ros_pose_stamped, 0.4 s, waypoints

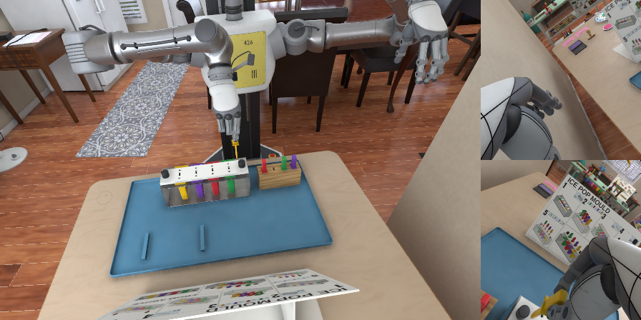R 568 -66 963, 0 0 -100, 100 0 0, 5, tips 16 34 134, 18 63 135, 7 48 69, -11 45 61. L 539 405 1086, 0 0 -100, -100 0 0, 104, tips 9 10 133, 25 -112 135, 7 -113 135, -11 -113 131. Base. Camera 1146 -93 1403, -73 5 -68, 12 99 -6
right_pose: {position: {x: 0.5681, y: -0.0662, z: 0.9633}, orientation: {x: 0.708, y: 0.706, z: 0.002, w: 0.000}}
right_gripper: {position: 0.0052}
right_thumb: {thumb_x: 0.0158, thumb_y: 0.0339, thumb_z: 0.1340}
right_index: {index_x: 0.0176, index_y: 0.0631, index_z: 0.1354}
right_middle: {middle_x: 0.0071, middle_y: 0.0477, middle_z: 0.0691}
right_ring: {ring_x: -0.0109, ring_y: 0.0454, ring_z: 0.0608}
left_pose: {position: {x: 0.5393, y: 0.4052, z: 1.0860}, orientation: {x: 0.707, y: -0.707, z: 0.000, w: 0.002}}
left_gripper: {position: 0.1037}
left_thumb: {thumb_x: 0.0088, thumb_y: 0.0099, thumb_z: 0.1331}
left_index: {index_x: 0.0249, index_y: -0.1125, index_z: 0.1348}
left_middle: {middle_x: 0.0065, middle_y: -0.1126, middle_z: 0.1353}
left_ring: {ring_x: -0.0114, ring_y: -0.1133, ring_z: 0.1313}
base: {forward: 0.0000, left: 0.0000, turn_left: 0.000}

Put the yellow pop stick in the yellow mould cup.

right_pose: {position: {x: 0.5726, y: -0.1659, z: 0.9558}, orientation: {x: 0.709, y: 0.706, z: -0.001, w: 0.000}}
right_gripper: {position: 0.0003}
right_thumb: {thumb_x: 0.0168, thumb_y: 0.0458, thumb_z: 0.1309}
right_index: {index_x: 0.0192, index_y: 0.0518, index_z: 0.1317}
right_middle: {middle_x: 0.0071, middle_y: 0.0484, middle_z: 0.0675}
right_ring: {ring_x: -0.0109, ring_y: 0.0459, ring_z: 0.0600}
left_pose: {position: {x: 0.5391, y: 0.4054, z: 1.0859}, orientation: {x: 0.707, y: -0.707, z: 0.000, w: 0.002}}
base: {forward: -0.0001, left: 0.0001, turn_left: 0.000}
